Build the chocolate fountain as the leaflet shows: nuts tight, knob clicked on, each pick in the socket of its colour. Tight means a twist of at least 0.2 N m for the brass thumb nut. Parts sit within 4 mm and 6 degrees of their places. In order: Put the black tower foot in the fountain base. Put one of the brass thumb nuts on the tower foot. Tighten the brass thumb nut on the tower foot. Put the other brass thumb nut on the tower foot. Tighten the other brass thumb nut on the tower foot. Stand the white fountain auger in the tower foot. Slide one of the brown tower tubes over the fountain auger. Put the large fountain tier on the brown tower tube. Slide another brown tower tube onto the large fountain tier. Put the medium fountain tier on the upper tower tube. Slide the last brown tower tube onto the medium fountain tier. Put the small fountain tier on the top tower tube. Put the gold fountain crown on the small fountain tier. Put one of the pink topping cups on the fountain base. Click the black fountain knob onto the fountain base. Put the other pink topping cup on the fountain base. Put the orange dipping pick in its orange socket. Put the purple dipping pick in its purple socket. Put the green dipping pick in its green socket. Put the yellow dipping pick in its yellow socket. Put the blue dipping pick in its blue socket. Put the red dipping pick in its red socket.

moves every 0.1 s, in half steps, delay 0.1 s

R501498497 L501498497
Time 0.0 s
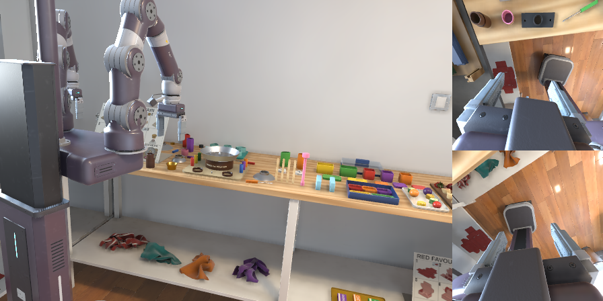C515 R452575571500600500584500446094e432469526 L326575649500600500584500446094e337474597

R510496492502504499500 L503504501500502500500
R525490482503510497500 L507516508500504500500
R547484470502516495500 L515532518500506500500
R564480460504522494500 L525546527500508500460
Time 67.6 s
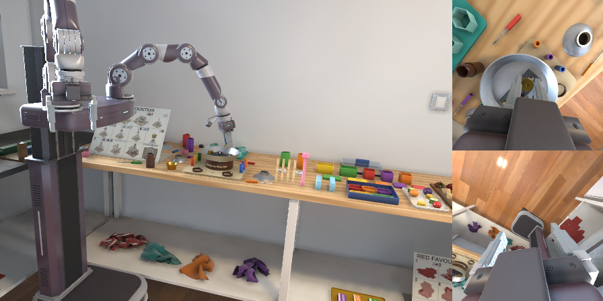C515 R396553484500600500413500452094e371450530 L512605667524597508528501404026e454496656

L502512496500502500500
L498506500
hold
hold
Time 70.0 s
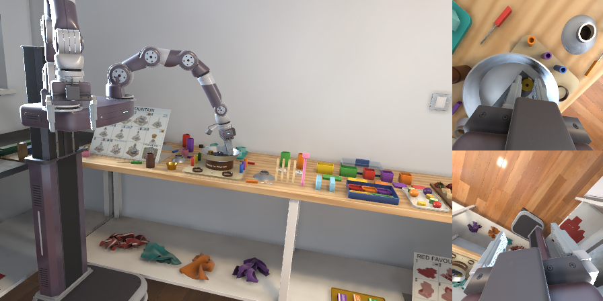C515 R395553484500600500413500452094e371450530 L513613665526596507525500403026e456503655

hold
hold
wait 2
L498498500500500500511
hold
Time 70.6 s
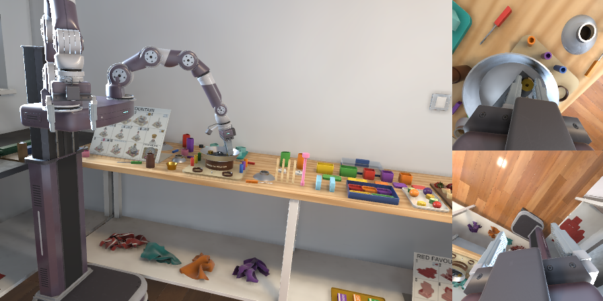C515 R396553484500600500412500452094e371450530 L513613665525596507525500403026e456503655

hold
hold
L498498500498500502500
L496498500495500514500
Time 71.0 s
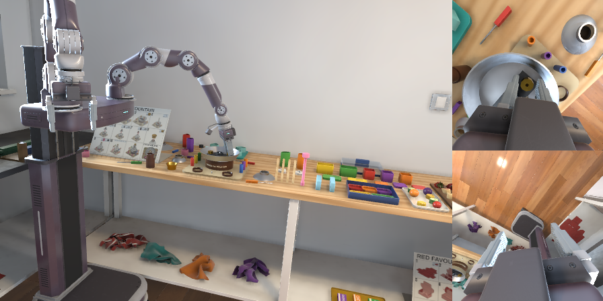C515 R396553484500600500412500452094e371450530 L513613665525596507525500403037e456503655

L494498500491500526500
L494500500492500534500
L494506500492500532500
L494504500493500520500
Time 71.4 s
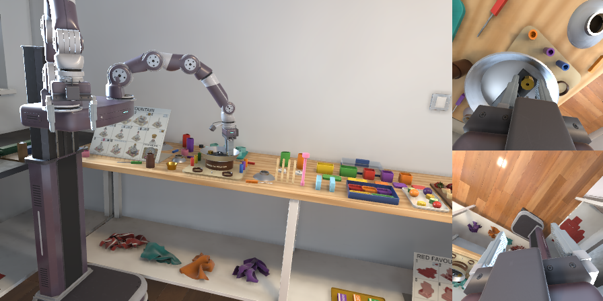C515 R396553484500600500412500452094e371450530 L512614664506600502525500403037e458507656

hold
hold
L498498498
L498498498500494500500
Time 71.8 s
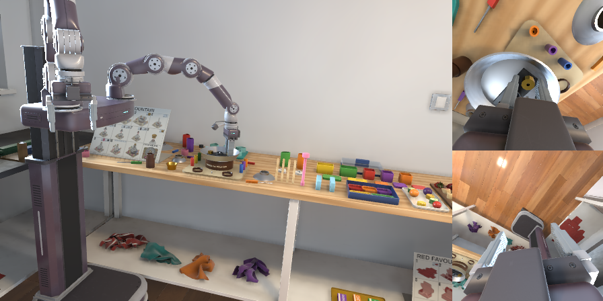C515 R395553485500600500413500452094e371450530 L511614665500600499526499403037e460511657

L500498500500462500500
L500496502502424500500
L498496500502404500500
L496496500500402500500
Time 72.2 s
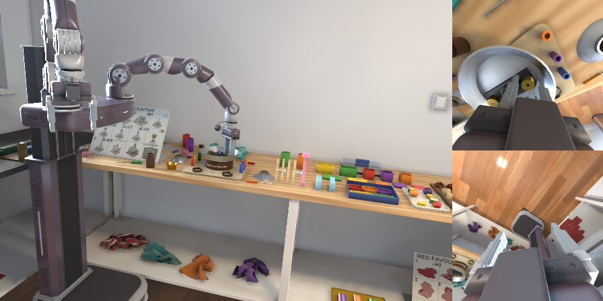C515 R396553484500600500413500452094e371450530 L512614665500600500558500419037e460511657

L498498500500402500500
L496500498500402500500
L498498498500400500500
L498496500500400500500
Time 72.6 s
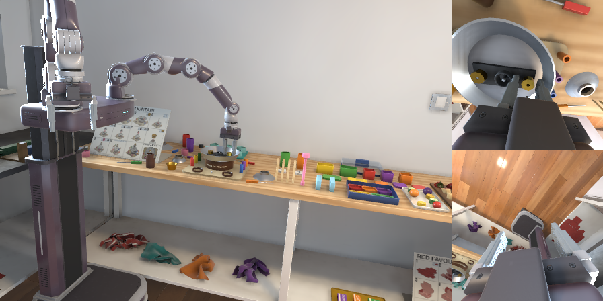C515 R396553485500600500413500452094e371450530 L511614664500600500597500477037e460511657

L498498502500402500500
L498498500500402500500
L498498500500402500500
L498496500500402500500
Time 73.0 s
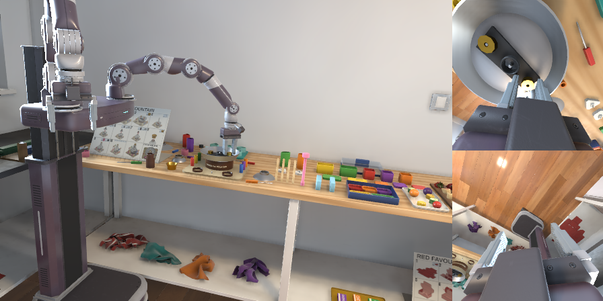C515 R396553485500600500413500452094e371450530 L511614664500600499588500547037e460511657

L498498500502402500500
L498498500502408500478
L498498500500442500500
L498498500500478500500
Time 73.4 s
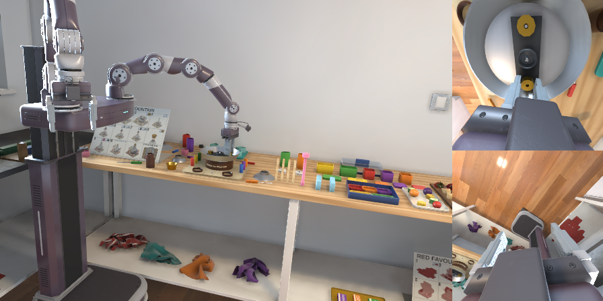C515 R396553484500600500413500452094e371450530 L511614664500600500541500591026e460511657

hold
hold
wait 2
L498498500500542500500
L498498500500586500500
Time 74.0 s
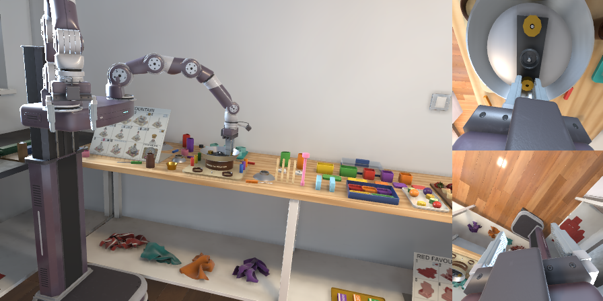C515 R396553485500600500413500452094e371450530 L511614664500600500540500592026e460511657

L498498500498606500500
L498498498498606500500
L498498498498606500500
L496498498498608500500
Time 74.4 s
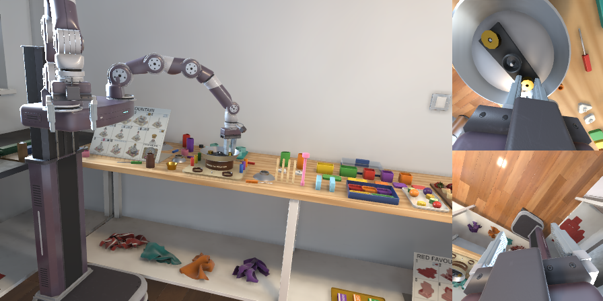C515 R396553485500600500413500452094e371450530 L512614665500600500592500540026e460512657

L496498498498608500500
L496498498498606500500
L496498498498606500500
L494498498498608500500
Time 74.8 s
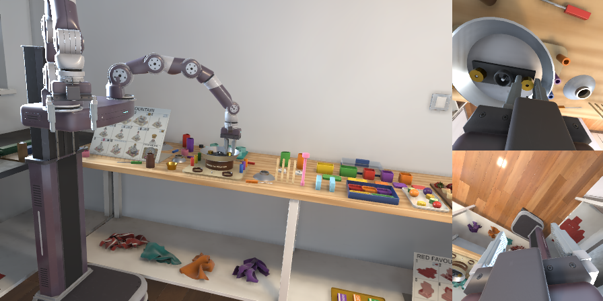C515 R396553485500600500413500452094e371450530 L512614665500600500593500464026e460512657

L494498498498608500500
L494498498498606500500
L494498498498606500500
L494498498498608500500
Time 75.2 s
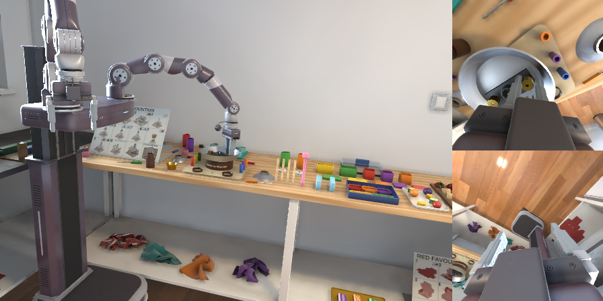C515 R396553485500600500412500452094e371450530 L512614664500600500541500409026e460512657

L492498500498608500500
L492498500498606500500
L492500500498606502500
L492500500500606502500
